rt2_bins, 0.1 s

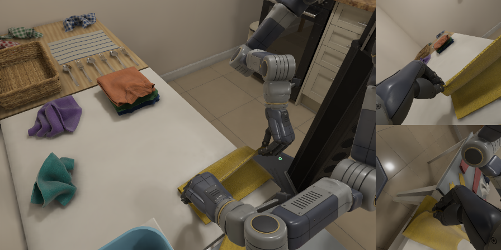R 295 179 854, 36 -4 -93, -42 89 -20, 0, tips 13 41 124, 22 50 126, 4 49 127, -13 48 122, -28 49 109. L 517 298 861, 21 -35 -91, -36 84 -40, 0, tips 15 -43 125, 22 -54 127, 3 -49 125, -12 -47 121, -28 -49 109. Base. Camera 590 592 1415, -10 -69 -71, -99 15 0

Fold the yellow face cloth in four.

0 127 131 123 122 127 128 255 128 128 128 128 128 128 128 128 128 128 128 128 128 128 128 126 132 122 124 126 128 255 128 128 128 128 128 128 128 128 128 128 128 128 128 128 128 128 128 128
